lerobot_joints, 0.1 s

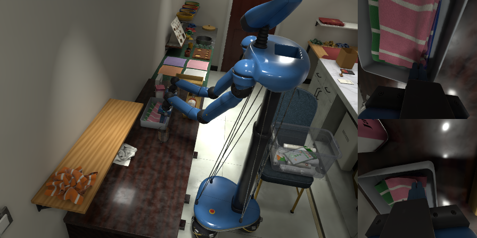R joints 6 26 73 2 -87 77, 636 -268 49, 21 2 -98, -97 -12 -21, 2. L joints -26 29 68 -7 -87 -57, 602 -11 49, 21 3 -98, -97 -12 -21, 4. Torso joints 789. Base. Camera 88 1585 1247, 19 -80 -57, -96 -28 7
{"right_j1.pos": 6.3, "right_j2.pos": 26.1, "right_j3.pos": 73.1, "right_j4.pos": 2.5, "right_j5.pos": -87.4, "right_j6.pos": 76.9, "right_grip.pos": 3, "left_j1.pos": -26.0, "left_j2.pos": 29.3, "left_j3.pos": 67.8, "left_j4.pos": -6.6, "left_j5.pos": -87.0, "left_j6.pos": -57.0, "left_grip.pos": 4, "t1.pos": 789.1, "forward.pos": 0.0, "left.pos": 0.0, "turn_left.pos": 0.0}

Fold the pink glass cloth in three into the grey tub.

{"right_j1.pos": 6.5, "right_j2.pos": 26.2, "right_j3.pos": 72.9, "right_j4.pos": 2.7, "right_j5.pos": -87.3, "right_j6.pos": 76.7, "right_grip.pos": 26, "left_j1.pos": -26.0, "left_j2.pos": 29.3, "left_j3.pos": 67.8, "left_j4.pos": -6.5, "left_j5.pos": -87.0, "left_j6.pos": -57.0, "left_grip.pos": 23, "t1.pos": 789.2, "forward.pos": 0.0, "left.pos": -0.1, "turn_left.pos": 0.0}
